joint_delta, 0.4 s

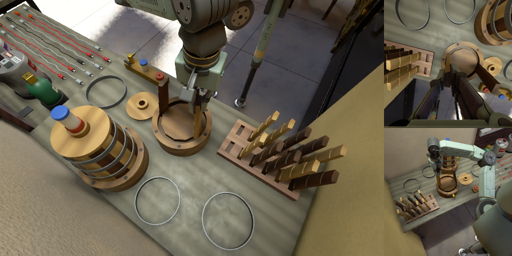R joints 47 110 -66 99 -65 109 56, 671 53 268, 0 0 -100, 7 -100 0, 11. Torso joints 608. Base. Camera 914 148 652, -41 -19 -89, -41 91 -1

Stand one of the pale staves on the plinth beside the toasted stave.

R632490493463490502200489 B500500500
